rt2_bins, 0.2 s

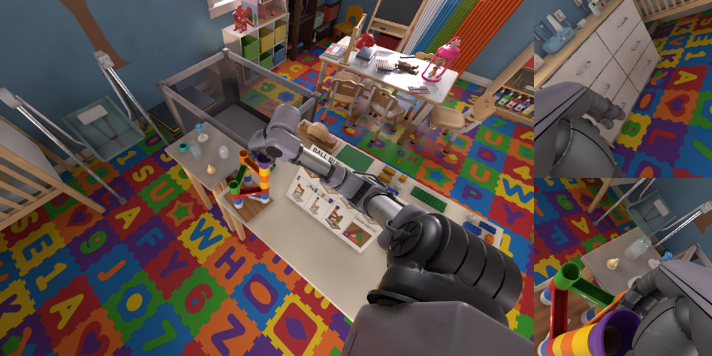R 464 -424 342, -15 -14 -98, 98 12 -17, 50, tips 15 11 124, 23 75 125, 5 77 125, -12 42 56, -28 40 52. L 301 363 162, 8 0 -100, -71 -70 -6, 96, tips 15 12 123, 26 -105 124, 5 -106 125, -16 -106 122, -40 -102 103. Base. Head -56 58. Camera 199 -57 924, 30 -44 -84, -83 -56 0

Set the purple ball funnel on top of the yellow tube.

0 128 128 128 128 128 128 120 128 128 128 128 129 128 128 128 128 128 128 128 128 128 128 128 128 128 128 128 128 0 128 128 128 128 128 128 128 128 128 128 128 128 128 128 128 128 128 128 128 128
